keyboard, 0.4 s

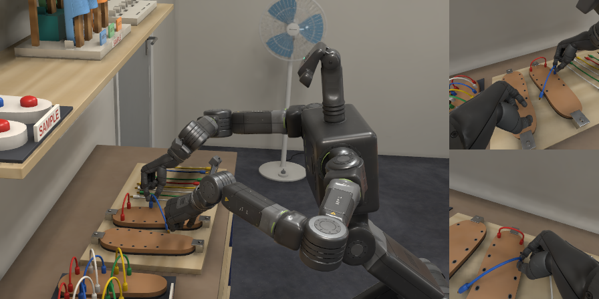R -192 836 1712, -9 94 -33, -97 0 24, 0, tips 16 37 124, 16 55 126, 7 43 74, -10 41 66, -21 40 59. L -89 824 1533, 5 88 47, 100 0 -10, 10, tips 15 -29 125, 15 -64 125, 7 -43 74, -10 -41 66, -22 -39 60. Base. Camera 911, 1 37 93, 100 -3 0

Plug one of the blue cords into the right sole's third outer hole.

R> d1 f10 w3 thumb 0 5 -1 index 0 -2 0 L> x1
